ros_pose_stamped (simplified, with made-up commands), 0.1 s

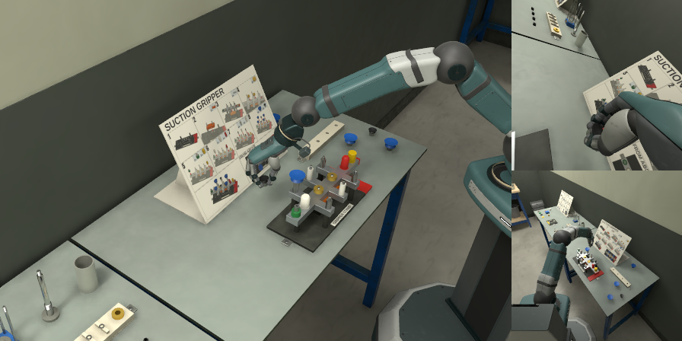R 694 -221 934, -9 3 -100, 93 -35 -9, 9, tips 15 33 124, 24 55 125, 7 58 125. Base. Camera 1161 869 1906, -29 -73 -62, -94 34 5
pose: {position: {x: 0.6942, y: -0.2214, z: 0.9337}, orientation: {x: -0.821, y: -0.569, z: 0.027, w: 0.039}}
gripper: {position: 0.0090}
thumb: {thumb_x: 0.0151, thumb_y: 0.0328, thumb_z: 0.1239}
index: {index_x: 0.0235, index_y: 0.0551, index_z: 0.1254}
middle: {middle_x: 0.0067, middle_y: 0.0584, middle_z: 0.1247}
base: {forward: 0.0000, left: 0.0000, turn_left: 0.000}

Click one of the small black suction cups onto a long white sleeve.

pose: {position: {x: 0.6714, y: -0.2237, z: 0.9728}, orientation: {x: -0.823, y: -0.566, z: 0.022, w: 0.030}}
gripper: {position: 0.0000}
thumb: {thumb_x: 0.0171, thumb_y: 0.0488, thumb_z: 0.1189}
index: {index_x: 0.0216, index_y: 0.0461, index_z: 0.1224}
middle: {middle_x: 0.0057, middle_y: 0.0504, middle_z: 0.1217}
base: {forward: -0.0003, left: 0.0000, turn_left: 0.000}
